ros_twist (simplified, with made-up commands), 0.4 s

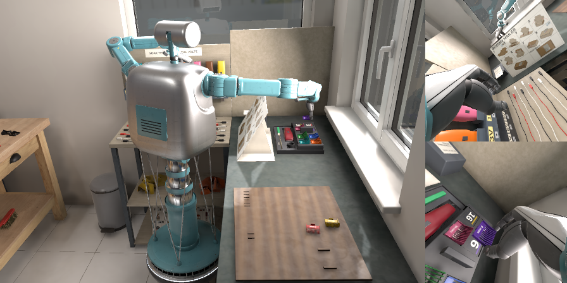R 587 -514 131, 8 -12 -99, 93 36 3, 27, tips 15 17 124, 15 75 125, 6 45 63. L 373 160 353, 0 0 -100, -58 82 0, 30, tips 15 -24 125, 21 -69 125, 4 -69 125. Base. Camera -1234 -1019 878, 76 49 -44, 52 -85 -5

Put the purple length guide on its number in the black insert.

right_twist: {linear: {x: 0.000, y: 0.000, z: 0.000}, angular: {x: 0.00, y: 0.00, z: 0.00}}
right_gripper: {position: 0.012}
right_thumb: {thumb_x: 0.000, thumb_y: 0.000, thumb_z: 0.000}
right_index: {index_x: 0.000, index_y: 0.000, index_z: 0.000}
right_middle: {middle_x: 0.000, middle_y: 0.000, middle_z: 0.000}
left_twist: {linear: {x: 0.000, y: 0.000, z: 0.000}, angular: {x: 0.00, y: 0.00, z: 0.00}}
left_gripper: {position: 0.030}
left_thumb: {thumb_x: 0.000, thumb_y: 0.000, thumb_z: 0.000}
left_index: {index_x: 0.000, index_y: 0.000, index_z: 0.000}
left_middle: {middle_x: 0.000, middle_y: 0.000, middle_z: 0.000}
cmd_vel: {linear: {x: 0.025, y: 0.007}, angular: {z: 0.057}}
